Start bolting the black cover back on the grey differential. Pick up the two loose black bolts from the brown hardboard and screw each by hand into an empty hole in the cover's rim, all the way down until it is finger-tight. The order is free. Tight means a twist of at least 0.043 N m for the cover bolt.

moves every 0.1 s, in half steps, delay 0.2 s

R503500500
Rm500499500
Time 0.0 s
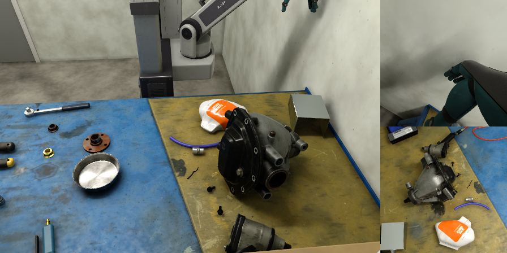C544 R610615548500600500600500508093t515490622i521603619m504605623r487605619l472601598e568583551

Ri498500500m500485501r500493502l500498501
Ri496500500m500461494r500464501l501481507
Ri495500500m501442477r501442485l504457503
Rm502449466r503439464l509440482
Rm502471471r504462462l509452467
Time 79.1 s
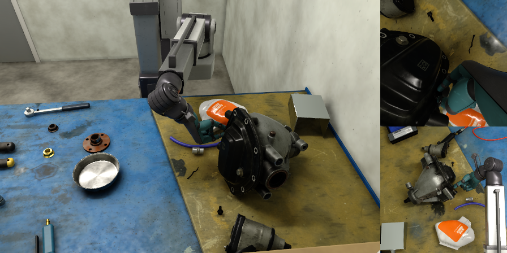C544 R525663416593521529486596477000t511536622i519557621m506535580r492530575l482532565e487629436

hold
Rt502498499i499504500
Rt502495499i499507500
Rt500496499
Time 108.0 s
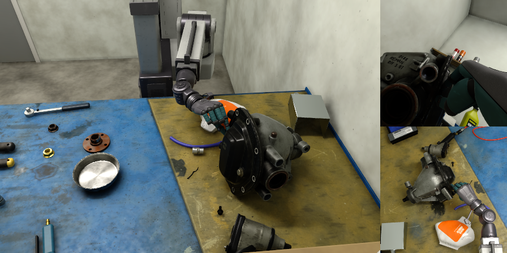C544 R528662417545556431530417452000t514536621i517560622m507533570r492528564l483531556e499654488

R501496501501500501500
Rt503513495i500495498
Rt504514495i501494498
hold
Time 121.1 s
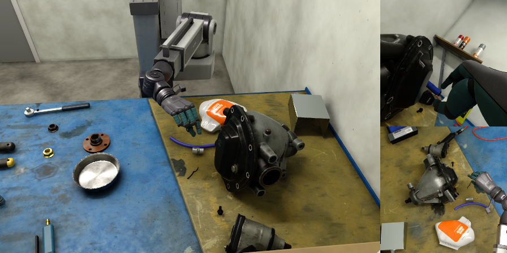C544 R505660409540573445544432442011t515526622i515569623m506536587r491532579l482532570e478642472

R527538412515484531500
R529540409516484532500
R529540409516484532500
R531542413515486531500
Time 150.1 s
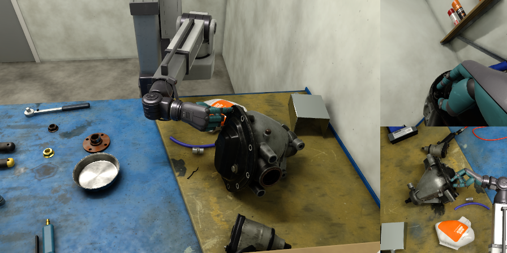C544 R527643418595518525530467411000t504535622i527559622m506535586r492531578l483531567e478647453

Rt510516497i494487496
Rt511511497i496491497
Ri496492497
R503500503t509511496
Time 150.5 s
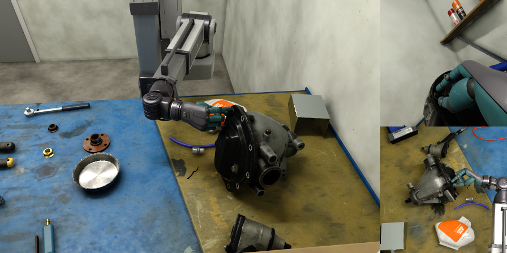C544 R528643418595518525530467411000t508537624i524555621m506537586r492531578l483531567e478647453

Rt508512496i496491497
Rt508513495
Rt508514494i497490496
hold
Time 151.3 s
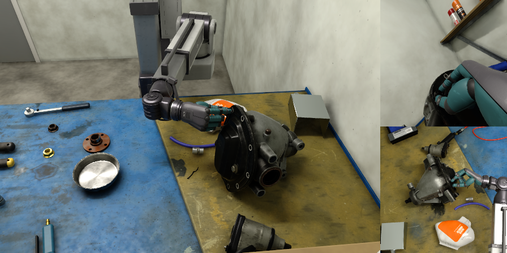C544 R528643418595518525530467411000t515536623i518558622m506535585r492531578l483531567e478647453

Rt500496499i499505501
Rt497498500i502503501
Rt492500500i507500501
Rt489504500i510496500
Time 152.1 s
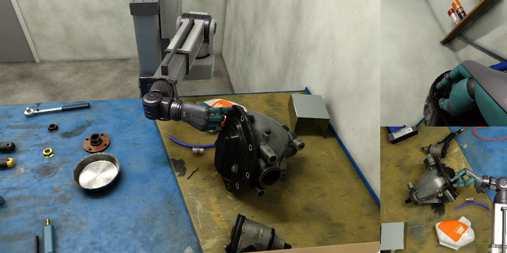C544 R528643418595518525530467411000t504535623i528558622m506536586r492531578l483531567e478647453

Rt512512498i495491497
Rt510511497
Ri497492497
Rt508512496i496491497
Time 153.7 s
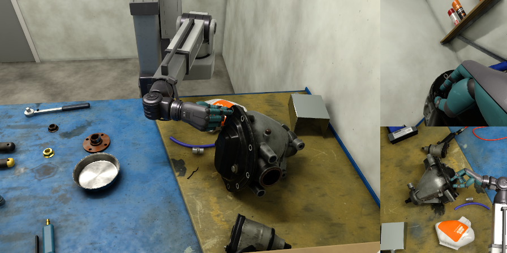C544 R528643418595518525530467411003t513532622i517564623m506535585r492531578l483531567e478647453

Rt493507500i506494499
Rt501509499i500492498
Rt507513498i495489497
Rt510516496i494488496
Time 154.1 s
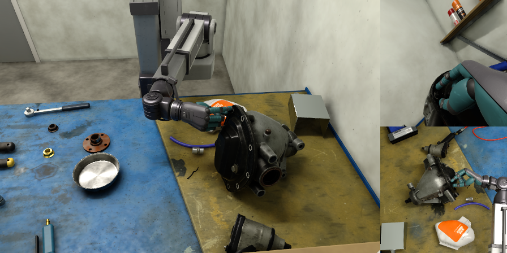C544 R528643418595518525530467411000t504535623i527557622m506536586r492531578l483531567e478647453

Rt510511497i496492497
hold
Rt509511496i497492497
Rt509512496
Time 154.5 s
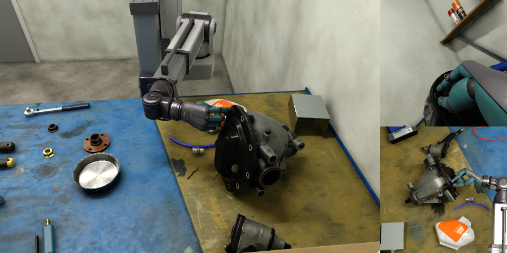C544 R528643418595518525530467411000t509537623i523556621m506537586r492531578l483531567e478647453

Rt508513495i496490497
Rt508513494
Rt508514494i498488496
hold
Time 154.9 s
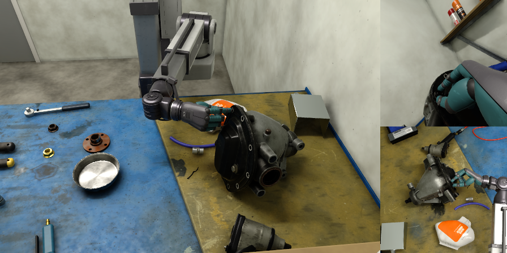C544 R528643418595518525530467411000t513536623i519558622m506536586r492531578l483531567e478647453

hold
Rt500500499i498502500
Rt500497499i498505501
Rt500496499i499505501
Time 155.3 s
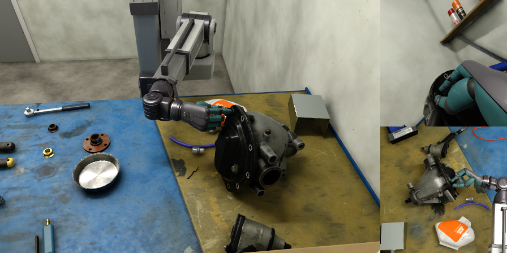C544 R528643418595518525530467411000t516535623i517559622m506535585r492531578l483531567e478647453

Rt496498500i503503501
Rt491501500i508499500
Rt488505500i510496500
Rt490506500i509495499
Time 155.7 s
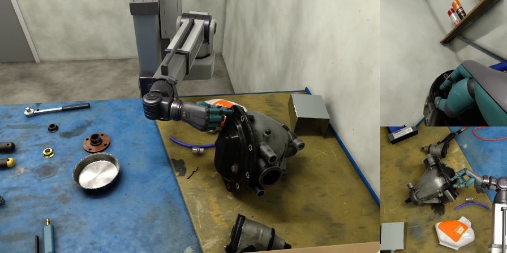C544 R528643418595518525530467411002t512532622i519563623m506535585r492531578l483531567e478647453

Rt498508500i503493499
Rt505511498i497490497
Rt510515497i494487496
Rt511512497i495491497
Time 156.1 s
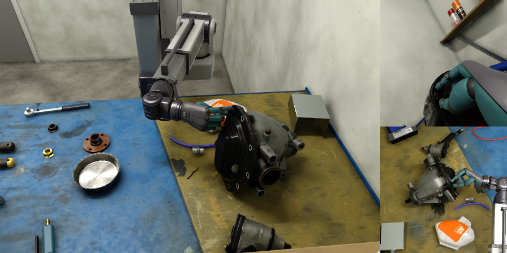C544 R528643418595518525530467411000t505536623i526556621m506536586r492531578l483531567e478647453

hold
Rt509511497
Rt509512496i497492497
Rt509513495
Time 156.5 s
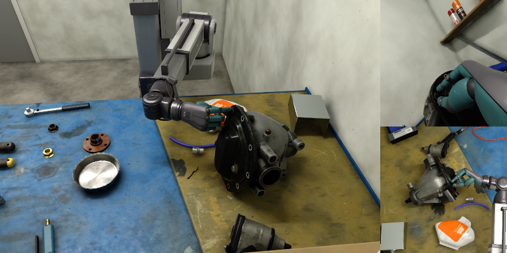C544 R528643418595518525530467411000t509536623i523555621m506537586r492531578l483531567e478647453

Rt509514494i497490496
Ri497489496
hold
Rt506515494
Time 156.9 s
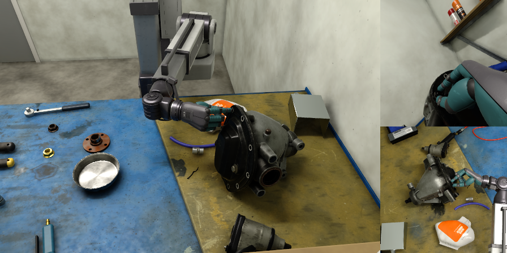C544 R528643418595518525530467411000t513536623i519558622m506535585r492531578l483531567e478647453

Rt501500499i498501500
Rt501498499i499504501
Rt501496499i499505501
Rt498497500i501504501
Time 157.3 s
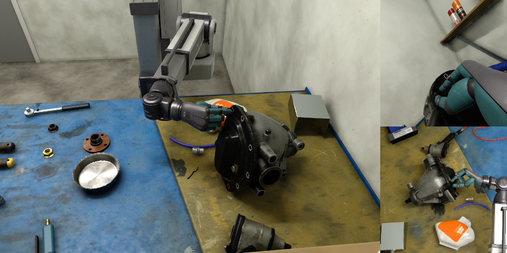C544 R528643418595518525530467411000t515534623i516560622m506535585r492531578l483531567e478647453

Rt493500500i506501501
Rt489504500i510497500
Rt489506500i510494499
Rt494507500i505493499
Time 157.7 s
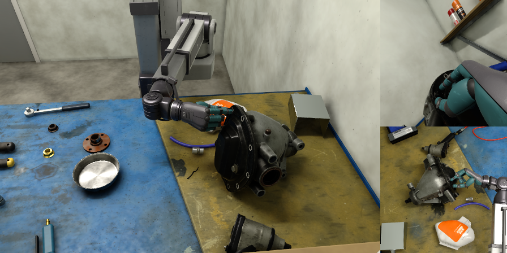C544 R528643418595518525530467411001t509533622i522563623m506535585r492531578l483531567e478647453

Rt502510499i499491498
Rt509514497i495489497
Rt510516496i494488496
Rt510511497i496492497
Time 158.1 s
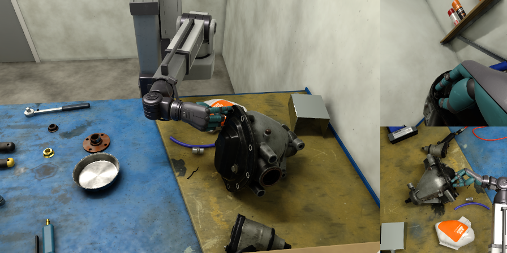C544 R528643418595518525530467411000t507537623i526555621m506537586r492531578l483531567e478647453

hold
Rt509512496i497492497
Rt509513495
Ri496490496
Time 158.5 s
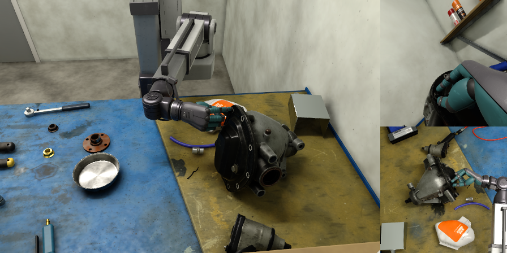C544 R528643418595518525530467411000t510536624i523556621m506536586r492531578l483531567e478647453

Rt508514494
Ri497488496
Rt506515494
hold
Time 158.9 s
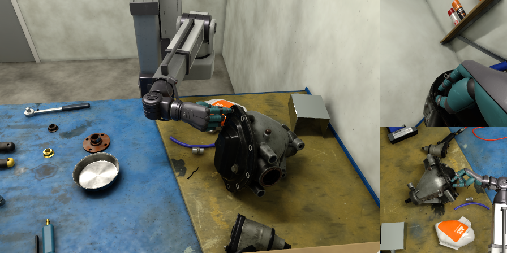C544 R528643418595518525530467411000t515536623i518558622m506535585r492531578l483531567e478647453

Rt500499499i500502501
Rt499496499i499505501
Ri500505501
Rt495498499i504503501
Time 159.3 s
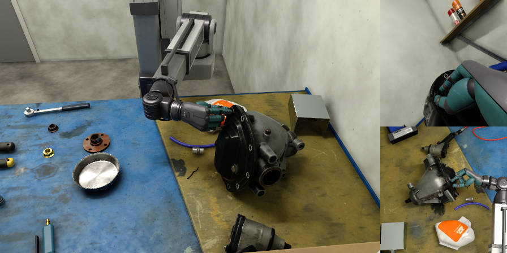C544 R528643418595518525530467411000t516534623i516561622m506535585r492531578l483531567e478647453

Rt490502500i509499501
Rt488505500i510495499
Rt492507500i508494499
Rt499508499i501493498
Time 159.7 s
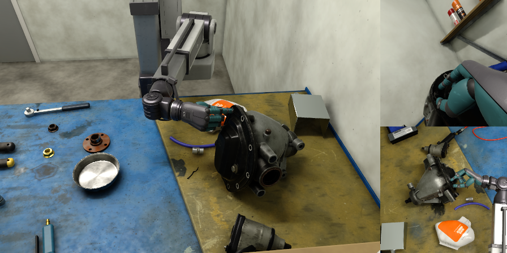C544 R528643418595518525530467411000t507534622i524561623m506535585r492531578l483531567e478647453

Rt506512498i496490497
Rt510515497i494487496
Rt511511498i496492497
hold
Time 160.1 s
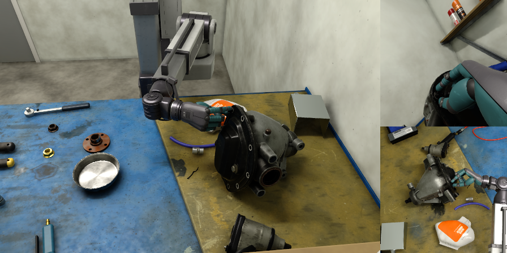C544 R528643418595518525530467411000t507537623i525555621m506537586r492531578l483531567e478647453

Rt509511496i497492497
R503500503i496492497
Rt508513495i496490497
Rt508513494
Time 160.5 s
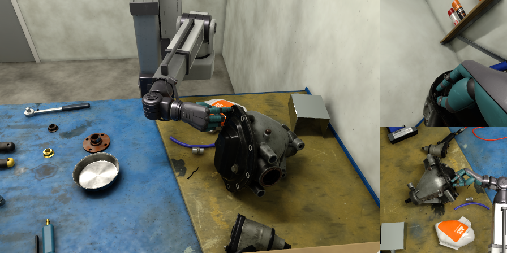C544 R528643418595518525530467411000t511536623i522557622m506536586r492531578l483531567e478647453

Rt507514494i498488496
hold
Rt506515494
Rt500501499i499502500
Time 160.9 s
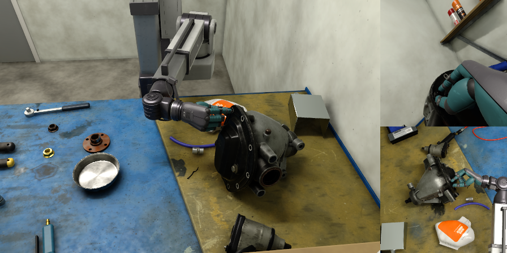C544 R528643418595518525530467411000t515535623i517558622m506535585r492531578l483531567e478647453

Rt500497499i499505501
Rt499497499i499505501
Rt497498499i502503501
Rt492500500i507500501
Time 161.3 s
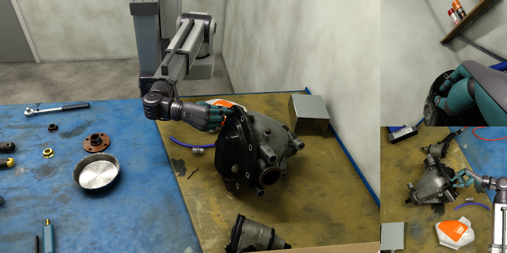C544 R528643418595518525530467411001t516533622i516562622m506535585r492531578l483531567e478647453

Rt489504500i511496500
Rt490506500i510494499
Rt496508500i504493499
Rt504510499i498491498
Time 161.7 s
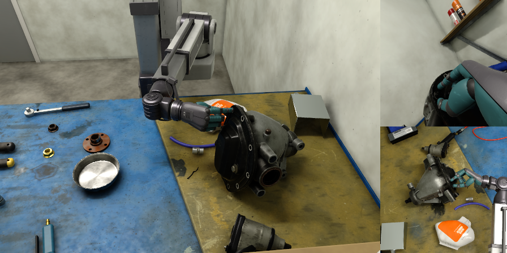C544 R528643418595518525530467411000t505535622i526560622m506535585r492531578l483531567e478647453

Rt509514497i494488496
Rt512512498i495491497
hold
Rt509511497
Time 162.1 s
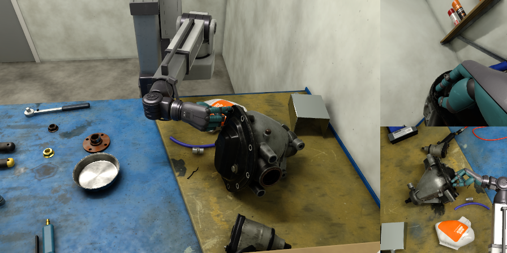C544 R528643418595518525530467411000t508537623i524555621m506537586r492531578l483531567e478647453

Rt508512496i496491497
Rt508513495
Rt508513494i496490496
Rt508514494
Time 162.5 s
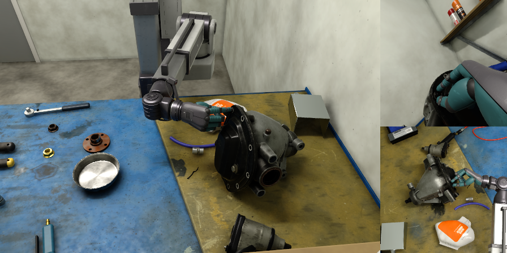C544 R528643418595518525530467411000t511536624i522556621m506536586r492531578l483531567e478647453

Rt507515494i498489496
Rt506515494
Rt501501499i498501500
Rt501498499i499503501
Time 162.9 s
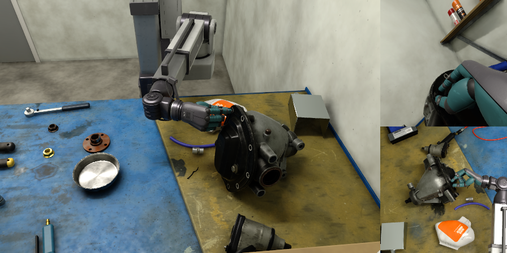C544 R528643418595518525530467411000t515536623i517558622m506535585r492531578l483531567e478647453

Rt501496499i499505501
Rt499497499i500504501
Rt494499500i505501501
Rt489503500i509498500
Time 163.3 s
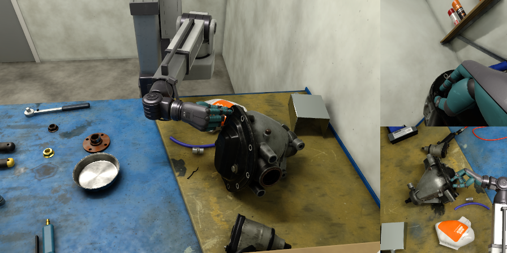C544 R528643418595518525530467411002t516532622i516563622m506535585r492531578l483531567e478647453

Rt488506500i510495499
Rt493507500i506494499
Rt501509499i500492498
Rt508513498i496489497
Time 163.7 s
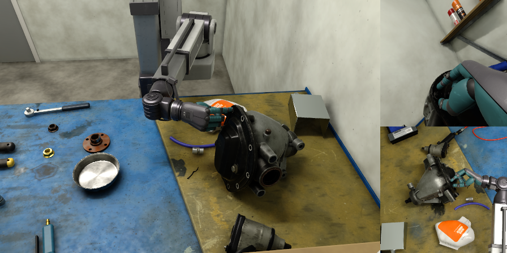C544 R528643418595518525530467411000t504535623i527559622m506536586r492531578l483531567e478647453

Rt511516496i495488496
Rt511511497i496492497
hold
Ri496492497
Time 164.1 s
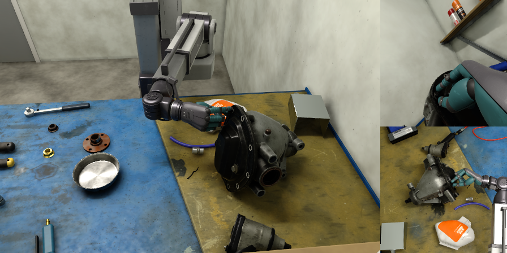C544 R528643418595518525530467411000t509537623i524555621m506537586r492531578l483531567e478647453

Rt508512496
R503498503t508513495i496490497
Rt508514494
Ri497488496
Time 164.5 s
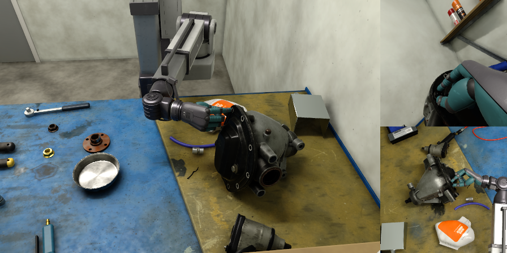C544 R528643418595518525530467411000t512536623i521558622m506536586r492531578l483531567e478647453

Ri499488496
hold
Rt500500499i499503501
Rt500497499i499505501
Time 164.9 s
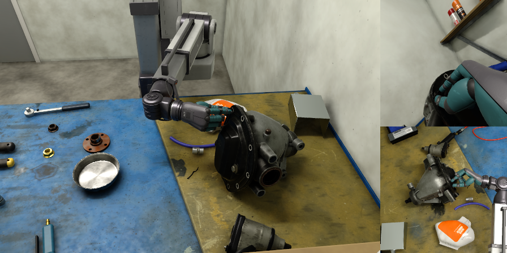C544 R528643418595518525530467411000t516535623i516558621m506535585r492531578l483531567e479647453

Rt499497499i499505501
Rt496498499i503503501
Rt492501500i508499501
Rt489505500i511496500
